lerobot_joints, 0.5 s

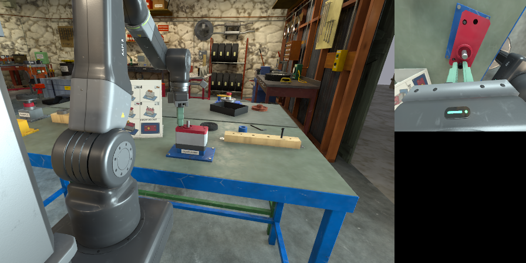R joints 2 20 103 0 57 -114, 437 -77 130, 1 0 -100, -93 -37 -1, 11. Torso joints 449. Base. Camera -264 -262 367, 92 15 -36, 17 -98 2
{"j1.pos": 1.9, "j2.pos": 20.2, "j3.pos": 102.5, "j4.pos": 0.2, "j5.pos": 56.8, "j6.pos": -113.6, "grip.pos": 10, "t1.pos": 449.1, "forward.pos": 0.0, "left.pos": 0.0, "turn_left.pos": 0.0}

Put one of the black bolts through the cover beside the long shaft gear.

{"j1.pos": 1.9, "j2.pos": 20.5, "j3.pos": 102.7, "j4.pos": -0.1, "j5.pos": 56.6, "j6.pos": -48.9, "grip.pos": 0, "t1.pos": 448.8, "forward.pos": 0.1, "left.pos": -0.1, "turn_left.pos": 0.0}
